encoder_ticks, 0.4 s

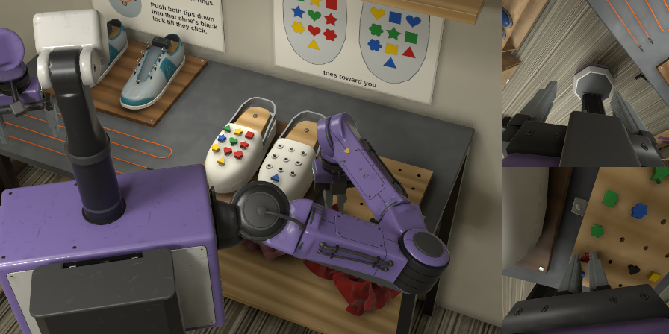R joints 132 119 43 127 31 116 -19, 322 -446 27, 0 0 -100, -7 -100 0, 16. L joints 151 38 44 112 -22 -91 76, 439 175 246, 0 0 -100, 0 -100 0, 94. Torso joints 701. Base. Camera -782 -146 1263, 71 -8 -70, -15 -99 -4
3552,3406,2533,3498,2395,3371,1831,16,3762,2485,2543,3324,1797,1017,2913,94,701,0,0,2048

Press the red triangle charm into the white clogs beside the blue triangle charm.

3593,3285,2626,3512,2468,3504,1849,0,3761,2485,2543,3323,1797,1017,2913,94,701,0,0,2048
